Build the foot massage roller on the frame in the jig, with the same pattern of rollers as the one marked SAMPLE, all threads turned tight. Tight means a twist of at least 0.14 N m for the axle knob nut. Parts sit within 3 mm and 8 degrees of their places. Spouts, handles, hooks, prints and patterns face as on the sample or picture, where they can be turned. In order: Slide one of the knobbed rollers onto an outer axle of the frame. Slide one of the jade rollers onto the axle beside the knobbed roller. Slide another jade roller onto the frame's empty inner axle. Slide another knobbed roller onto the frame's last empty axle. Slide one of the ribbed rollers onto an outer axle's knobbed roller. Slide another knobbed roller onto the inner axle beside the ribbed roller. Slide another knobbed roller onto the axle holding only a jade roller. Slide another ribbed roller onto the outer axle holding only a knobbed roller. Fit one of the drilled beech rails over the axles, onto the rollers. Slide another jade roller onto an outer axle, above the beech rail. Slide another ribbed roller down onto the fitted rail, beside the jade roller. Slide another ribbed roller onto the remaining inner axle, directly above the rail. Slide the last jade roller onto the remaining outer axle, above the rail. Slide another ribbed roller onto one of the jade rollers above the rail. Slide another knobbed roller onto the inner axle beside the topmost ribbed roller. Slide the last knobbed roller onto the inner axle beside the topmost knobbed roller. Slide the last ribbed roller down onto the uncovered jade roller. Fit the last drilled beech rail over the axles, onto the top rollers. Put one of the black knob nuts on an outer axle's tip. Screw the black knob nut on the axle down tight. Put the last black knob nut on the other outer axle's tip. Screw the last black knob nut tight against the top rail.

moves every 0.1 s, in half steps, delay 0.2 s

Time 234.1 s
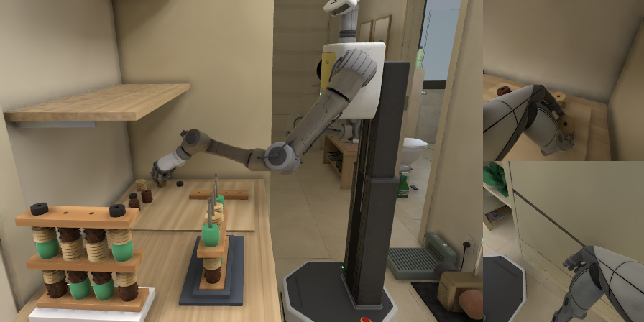C518 R568639653538593500407538500103t509490633i525612635m507613635r489613631e657593670 L422618562470584545581497559019t515474634i517424636m507453577r489456568e540586520

Lt503473492m500500497r500500497
Lt503473492m500500497r500499497
Lt503473492m500500497r500499497
Lt503473492m500500497r500499497
Lt503473492m500500497
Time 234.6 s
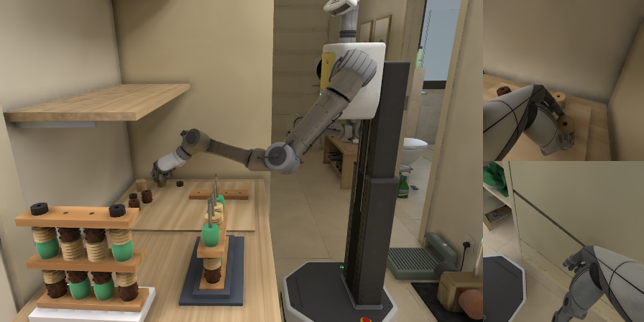C518 R568639653538593500407538500103t509490633i525612635m507613635r489613631e657593670 L422618562470584545581497559019t515474634i516425635m507453571r489455563e540586520

L503492499t502473492m500499498r500499498
L503468499t502473492m500499498
L503442497t502473492m500499499r500499499
L505420494t502473492
L512414484500498500500t502473492
